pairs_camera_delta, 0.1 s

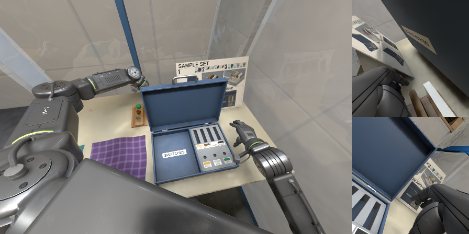R 262 79 532, 1 23 97, -1 -97 23, 81, tips 13 -10 103, 18 89 104, 3 90 105, -11 90 102, -24 88 86. L -106 -65 671, 7 84 54, -98 15 -11, 60, tips 13 11 103, 13 -88 104, 5 -37 62, -8 -34 56, -18 -33 50. Base. Head 19 53. Camera 1412, 0 -59 -80

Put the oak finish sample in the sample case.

R: position x=+0 y=+0 z=+0 thumb thumb_x=+0 thumb_y=+0 thumb_z=+0 ring ring_x=+0 ring_y=+0 ring_z=+0 little little_x=+0 little_y=+0 little_z=+0 | L: position x=+1 y=+10 z=+11 grip=-1 thumb thumb_x=+0 thumb_y=+0 thumb_z=+0 index index_x=+0 index_y=-1 index_z=+0 middle middle_x=+0 middle_y=+0 middle_z=+0 ring ring_x=+0 ring_y=+0 ring_z=+0 little little_x=+0 little_y=+0 little_z=+0
